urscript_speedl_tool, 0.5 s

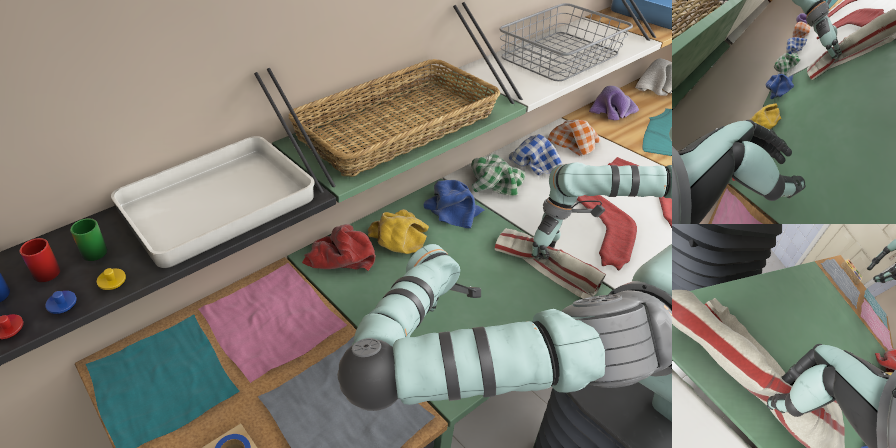R 472 1002 1045, 21 96 16, -76 27 -59, 3, tips 10 26 105, 15 40 105, 4 42 105. L 159 897 816, 0 100 0, -8 0 -100, 29, tips 13 -19 104, 18 -60 105, 3 -60 106. Base. Camera 1028, -3 65 76, 100 4 0

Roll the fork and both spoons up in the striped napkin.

speedl(in_tool([0.001, -0.004, 0.003, 0.07, -0.01, 0.00]), a=5) # right
rq_move(255) # right
set_thumb([0.000, 0.000, 0.000]) # right
set_index([0.000, 0.000, 0.000]) # right
set_middle([0.000, 0.000, 0.000]) # right
speedl(in_tool([0.000, 0.000, 0.000, 0.00, 0.00, 0.00]), a=5) # left
rq_move(164) # left
set_thumb([0.000, 0.000, 0.000]) # left
set_index([0.000, 0.000, 0.000]) # left
set_middle([0.000, 0.000, 0.000]) # left
set_base([0.000, 0.000, 0.000])
